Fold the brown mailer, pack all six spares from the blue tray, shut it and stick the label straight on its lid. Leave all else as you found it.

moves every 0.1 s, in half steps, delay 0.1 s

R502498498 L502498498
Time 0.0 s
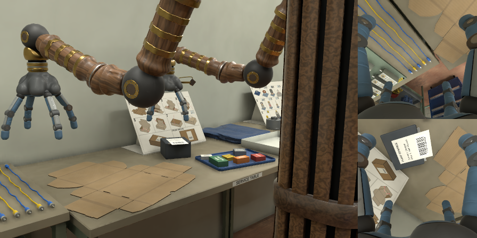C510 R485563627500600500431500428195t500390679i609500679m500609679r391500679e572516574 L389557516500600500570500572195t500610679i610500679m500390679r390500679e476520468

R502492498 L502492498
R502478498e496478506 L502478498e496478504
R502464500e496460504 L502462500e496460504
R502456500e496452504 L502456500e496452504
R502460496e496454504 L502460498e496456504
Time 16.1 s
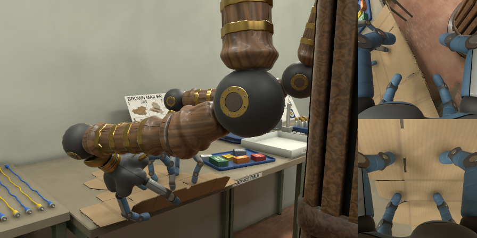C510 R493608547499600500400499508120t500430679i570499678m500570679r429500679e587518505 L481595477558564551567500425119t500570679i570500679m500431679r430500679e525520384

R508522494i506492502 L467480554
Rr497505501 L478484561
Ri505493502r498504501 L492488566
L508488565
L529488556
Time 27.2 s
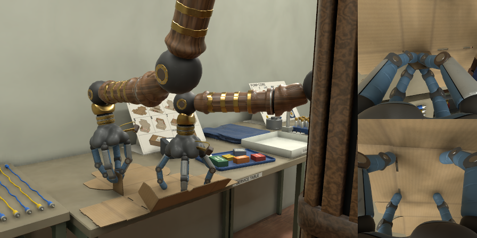C510 R502608528500600500400500505120t500430679i570500679m500570679r430500679e598521491 L445599524516598491598483491004t500511679i511500679m499488679r487499679e497510452

L502498498504500504500i466500474m501536473
L504494494511500509500i467500474m502536473
L511492489519500515500
L513490483525500520500
Ri495509502 L515488481527502522500
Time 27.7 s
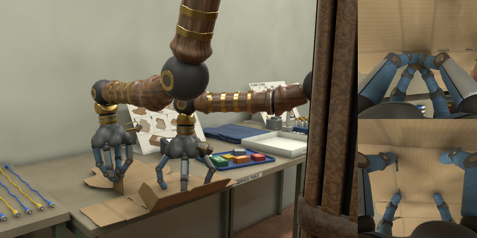C510 R502608528500600500400500505120t500430679i570500679m500570679r430500679e598521490 L446599523509600499599490490002t500510678i510500678m499488679r488499678e502514443

L515490479529500522500
L517492479529500522500t500475483r532502476
Rm500501500r501505501 L517494479529500522500
L517496477529502524500
L517498477529502524500
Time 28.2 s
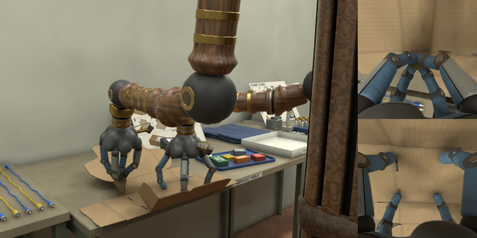C510 R502608528500600500400500505120t500430679i570500679m500570679r430500679e598521491 L449596519488596524599514491002t500510678i510500678m499488679r488499678e513521415

L517500477531500522500
L518502475531500522500e514492395
Ri495509501 L522504473521500515500i467501475m503537472
Rr501505502 L524506469510502507500
Rm500500501 L524510469
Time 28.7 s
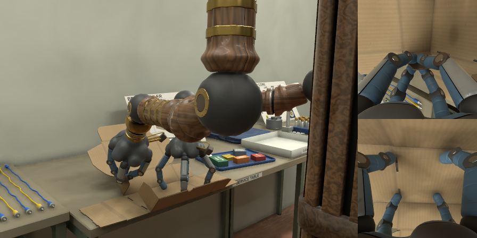C510 R502608528500600500400500505120t500430679i570500679m500570679r430500678e598521491 L453595514471583547594535497002t500510678i510500678m499488679r488499678e518520389

L526516470
Rt500500499 L526522472
L524524473t500475482i469501476r531503477
Ri495510501 L517526477496500498500
Rr501504502 L515526481
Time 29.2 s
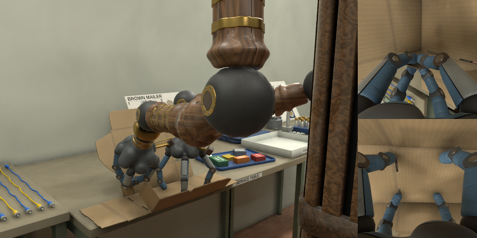C510 R502608528499600500400499505120t500430678i570500679m500570679r430501679e598521491 L458597508469581549593537497001t500510679i510500678m498489679r488498678e520519380

L511528489
Rt500500501r502503502 L506530492
L502528496t500474482i470500478m505536473r530503478
Rm500499499
Lt500476483i468500475m502535474r532502476
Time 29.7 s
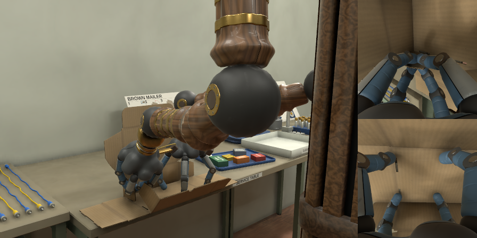C510 R502608528499600500400499505120t500430679i569500679m500570679r430501679e598521491 L460600505469581549593537498001t500510679i510500678m498489678r488498678e521518378

Rr502502502
Ri496510501
hold
Rr502501502 L498520502
hold
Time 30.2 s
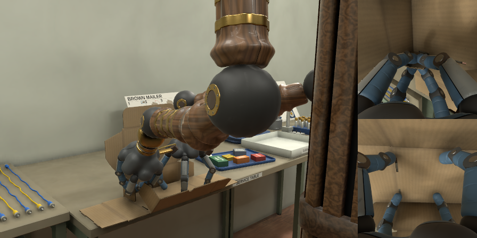C510 R502608528500600500400500505119t500430679i570500679m500569678r430501679e598521491 L461601505469581549593537497001t500510679i509500678m498489678r488498678e521518378

hold
Rr503501502
hold
Rr503500502
R502532500
R506502502500504500500
R510460505498506500500i496510502
R513424509496512502500i499500501r501498500
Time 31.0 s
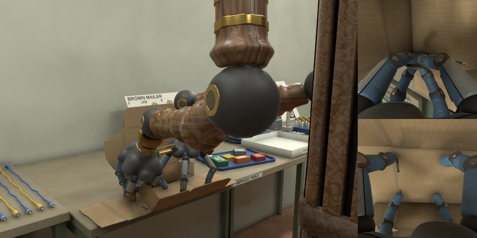C510 R503607528500600500400500506119t500430679i567508679m500569678r432502681e598521490 L460601505469581549593537497001t500510679i509500678m498489678r488498678e521518378

R522412507494516506500i503493500r499499499
R530430502487520509500i503492499e531500482
R532450502483524513500i503494499r498500499
R534456502479530517500
R534464506481528517500
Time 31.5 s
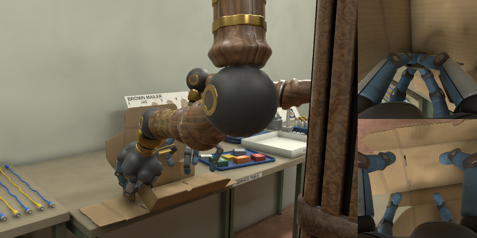C510 R509588529490599491403493524119t500430679i569501679m500569678r431500680e605522485 L460601506469582549593537497001t500510679i510500678m498489678r488498678e521518378

R530474506481526515500
R528482506479526513500
R526490508477526511500
R522494507475524511500
R521498509475524509500
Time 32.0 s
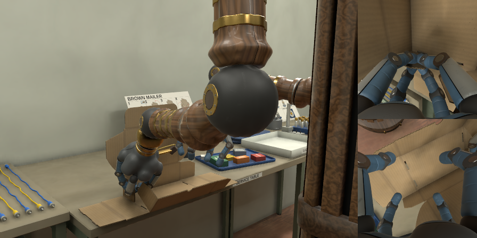C510 R516583530474594477414488549119t500430679i570500679m500569678r430500679e612521479 L460601506469582549593537497001t500510679i510500678m498489678r488498678e521518378

R523500509477524509500
R523500511477524511500
R521500509477524511500
R521502509479524513500
R522506505483524517500
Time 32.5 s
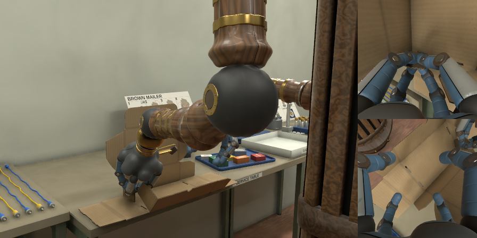C510 R521582533459584465429494570119t500430679i570500679m500569678r430500679e614521477 L460601506469582549593537497001t500510679i509500678m498489678r488498678e521518378

R520508501489524521500
R518510499492524526500
R518512497496522528500
R516512497496522528500
R516514497496524528500e527490456
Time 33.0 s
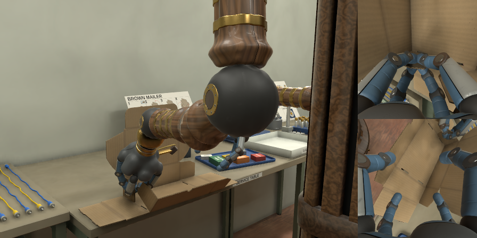C510 R525584534434569469447487584119t500430679i570500679m500569678r430500679e620520466 L460601506469582549593537497001t500510679i509500678m498489678r488498678e521518378

R516514497496524528500
R516512497498524528500
R516512497498524526500e516488465
R510510499499516518500e515492479
R504504500500506508500
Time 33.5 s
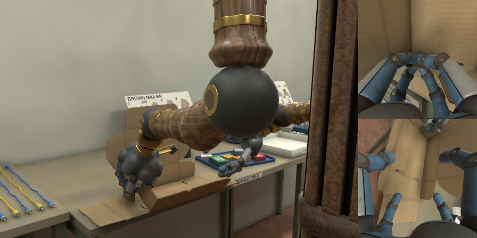C510 R528587534415549484471480594119t500430679i570500679m500569678r430500679e625517455 L460601506469582549593537497001t500510679i510500678m498489678r488498678e521518378

hold
R500500498
hold
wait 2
R498502498
hold
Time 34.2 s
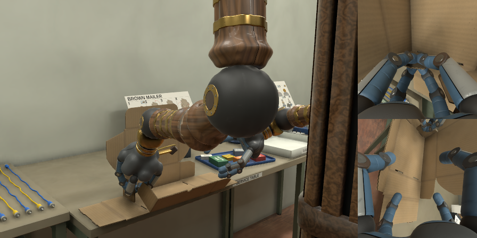C510 R528587534413548485472480594119t500430679i570500679m500569678r430500679e626516455 L460601506469582549593537497001t500510679i509500678m498489678r488498678e521518378

hold
R500500500t500492500i495500500m500508501r505500500
Rt500482500i488500500m500515500r508500502
Rt500483500i488500500m500515500r506500503
Rt500487499i489500499m500513499r506500502
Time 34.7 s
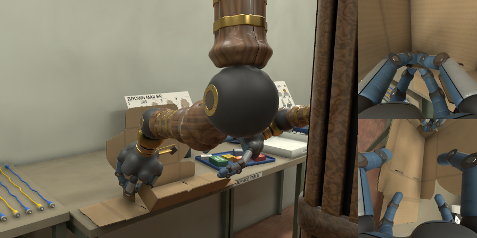C510 R528587534413548485472480594142t500418680i563500679m500579679r435500680e626516455 L460601506469582549593537497001t500510679i509500678m498489678r488498678e521518378

Rt500490499i489500499m500509499r506500502
Rt500492500i492500500m500507500r506500502
Rt500493500m500505500r506500502
Rt500494500m500504501r508500501
Rm500503500r510500500
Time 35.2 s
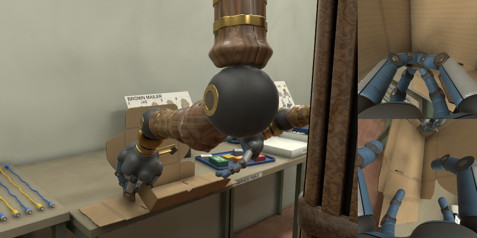C510 R528587534413548485472480594170t500403679i550500679m500592679r443500684e626516455 L460601506469582549593537497001t500510679i509500678m498489678r488498678e521518378

Rr510500499
Rm500501500r511500499
Rr510500499
R500504498500502500500r510500499
R496524494500504500500r510500498
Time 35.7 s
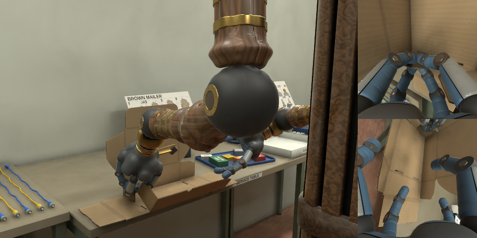C510 R528587534413548485472480594176t500399679i550500679m500595679r459500683e626516455 L460601506469582549593537497001t500510679i509500678m498489678r488498678e521518378

R493546490500504500500r510500498
R493554490r510500498
R492550494500502500500r510500498
R481526515r508500498
R470500534500500500500
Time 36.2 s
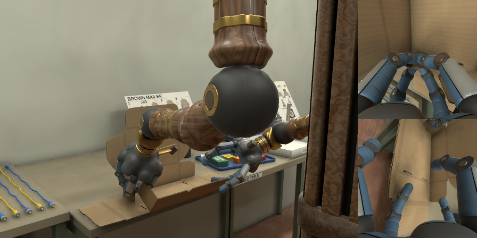C510 R526599532413547487475480595176t500399679i550500679m500595679r474500680e625517456 L460601506469582549593537497001t500510679i509500678m498489678r488498678e521518378

R468486534498494502500
R468482526496488506500
R465488518492480506500t500498500
R459496508488474505500t500494500
R464502498488474503500t500494499
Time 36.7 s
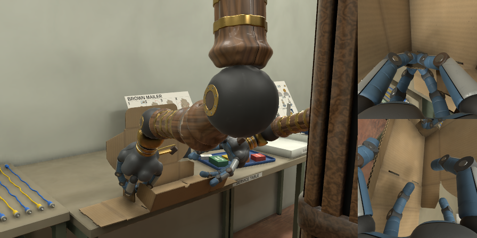C510 R516596539413543475465483592178t500397679i550500679m500595679r477500679e618520470 L460601506469582549593537497001t500510679i509500678m498489678r488498678e521518378

R472508492488476499500t500494499
R477512487488476497500t500497499
R479514483488476495500t500502500m498497501
R479512485490476497500t500507501m497494501
R479512487490476497500t500511502m497492502
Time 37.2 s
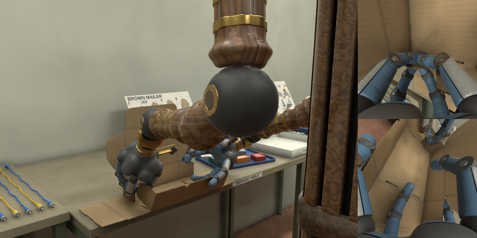C510 R509599535421539452445493583186t500392677i550500679m500597678r477500679e608522487 L460601506469582549593537497001t500510679i509500678m498489678r488498678e521518378

R487516491494484498500t500512502m498490502
R496518496m500490502
Rt500502501m501492502
Rt500496500m501492501r493501502
hold
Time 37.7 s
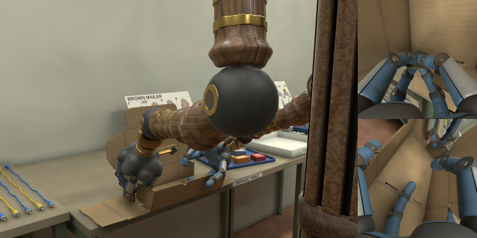C510 R507601534427539444438496578173t500402679i550500679m501594679r482500677e603521496 L460601506469581549593537497001t500510679i510500678m498489678r488498678e521518378

hold
hold
R502510494t500516502m498502500
Rt500518502m497503500r489500503
Rm496503500
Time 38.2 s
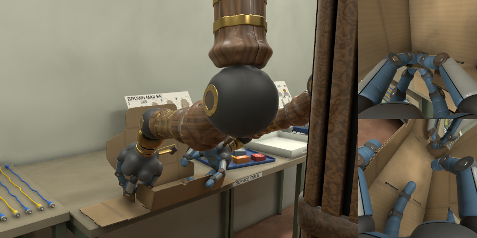C510 R507601534427539444438497578170t500406680i550500679m501595679r482501677e603521496 L460601506469582549593537497001t500510679i510500678m498489678r488498678e521518378

Rm496500500r489498504
Rm498498500r488497504
Rm500495501r488496504
hold
hold
hold
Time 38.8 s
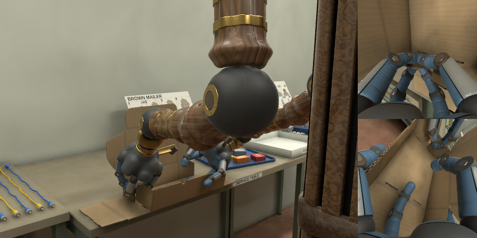C510 R507601534428540443437497578163t500413680i550500679m498596679r480500679e603521496 L460601506469581549593537497001t500510679i510500678m498489678r488498678e521518378

Lt500508500i506500501m500494501r501500500
hold
Lt500509500i506499501m500494501
Lt500510500i506499501m499494501r501501500
Lt500510499i506499500m499494500
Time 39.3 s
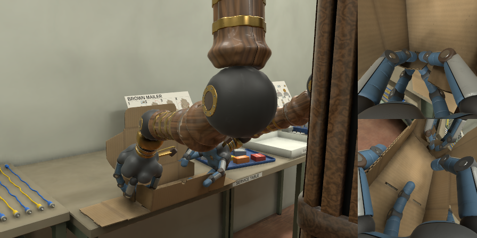C510 R507601534428540444437497578163t500413680i550500679m498596679r480499679e603521496 L460603505470582548593536497016t500519678i516501679m499483679r488498678e520519379

Lt500510499i506499500m499494500r500501499
Lt500510499i506500500m500494500r500500499
Lt500511500i506500500m500494500
Lt500513501i506501500m500495500
Lt500513502i506500500r500500501
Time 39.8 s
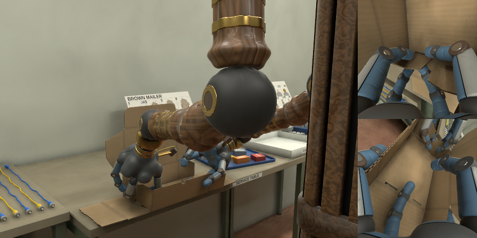C510 R507601534428540443437497578163t500413680i550500679m498596679r480499679e603521496 L460603505470583548593536497042t500536677i524500678m498474679r489498677e520519379

Lt500509501i506500499m501497499r499501501
Li506500499
L502492500i506500499m501498500r500501501
L502454500500498500500i507500499
L502414498i508500500e499494482
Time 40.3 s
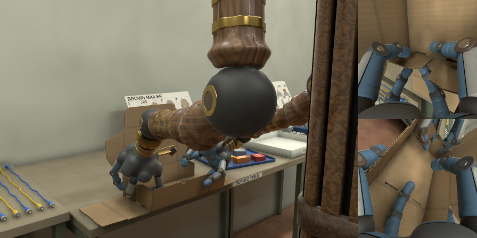C510 R507601534428540443437497578163t500413680i550500679m498596679r480499679e603521496 L460601505470583548593536497057t500547679i533500677m499471678r487499679e520519379

L498398494500498498500i509500501e497494480
L493406484502500496500i510500501
L475448456507508488500i511500501
L458492427513516483500i511500501m501500500
L457516415517520479500i511500501
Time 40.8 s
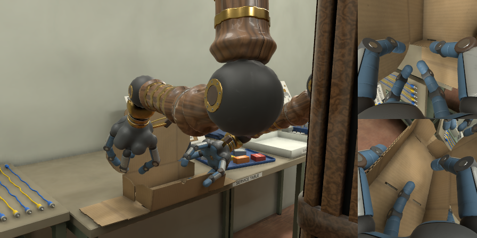C510 R507601534428540443437497578163t500413680i550500679m498596679r480499679e603521496 L457581499477583551595530495057t500547679i547500678m499470679r488500679e521517372

L463526416517520477500i511500501e472474436
L475534418517522477500e463474442
L487540421517522479500
R504510496 L493544419517522477500
L497548418517522477500
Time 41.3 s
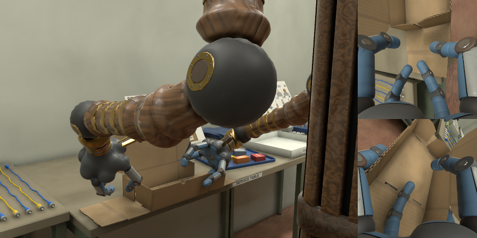C510 R507601534428540444437497578163t500413680i550500679m498596679r479499679e603521496 L451590477505575566597512479057t500547679i560500679m500470679r488500679e514510356

L497548418517522477500
L495548420518522475500
L498550434517512479500
L503552458513494485500
L505550480506478492500
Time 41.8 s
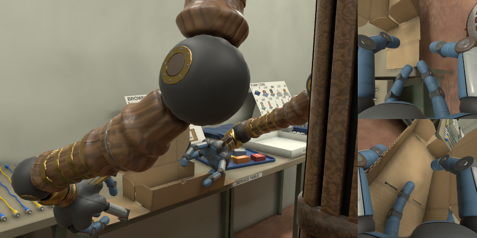C510 R507601534428540444437497578163t500413680i550500679m498596679r479498679e603521496 L450603457530559575594497465057t500547679i560500679m500470679r488500679e506509356

L508544500502468498500
L508540508498464500500
L507538512498464500500
L515530519500472500500e538502504
L532516530500486500500
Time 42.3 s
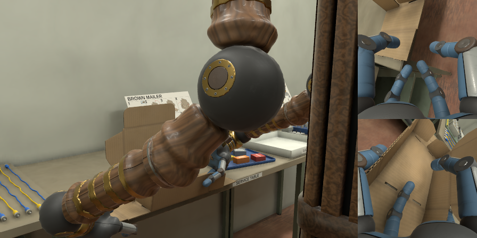C510 R507601534428540443437497578163t500413680i550500679m498596679r479498679e603521496 L451615458508557582600495494057t500547679i560500679m500470679r488500679e518512361

L532494528498504502500
L515466513500520504500
L500456500500528504500
L498460500500530504500
L498464504502528504500m501499501
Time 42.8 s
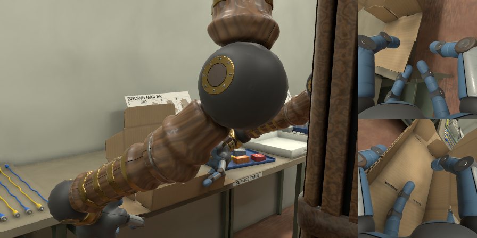C510 R507601534428540443437497578163t500413680i550500679m498596679r479498679e603521496 L455609463515558580599497483057t500547679i560500679m500471679r488500679e518511358

L500466506502526504500
L502466508502526504500m502498501e462498500
Rt500504500m503498500r498502500 L503466510500526502500m502499500
Rt500507500m505497500r496504500 L503468512500526500500m503500499
Rm506495500r493505500 L503470512500526500500m502501498
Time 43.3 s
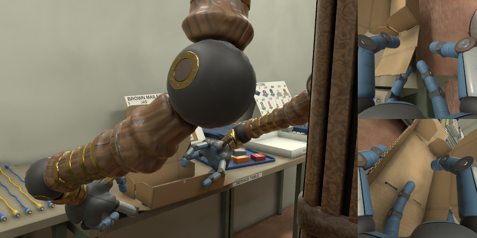C510 R507601534428540444437497578162t500415680i550500679m499597678r482499678e603521496 L456600464533558574591500459058t500547679i560500679m500469679r488500679e508511358

Rm506493501r492505501 L507464516500528500500m502501499
Rm505491502r490504503 L514456527500532500500
Rm503489503r487502506 L520452537500536500500m502500501e444500527
L519456547500538500500m501499502e440502536
L515466553502534500500m501498503e450510557
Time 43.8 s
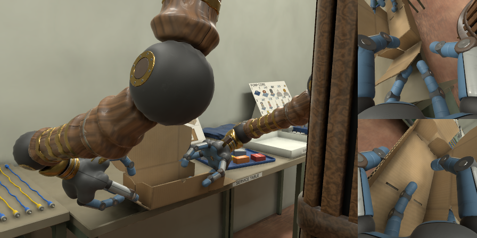C510 R507601534428541444438497578157t500418680i550500679m503595679r483502677e603521495 L459590470554558561575500434056t500547679i560500679m500472678r488500679e496511363

L509476557502528500500m501497503e471518576
L505482556500524500500m501496502e483520585
L508486565500514500500m501496500e485516575
L510488571m501496499e489510555
L510492571500494502500m501495499
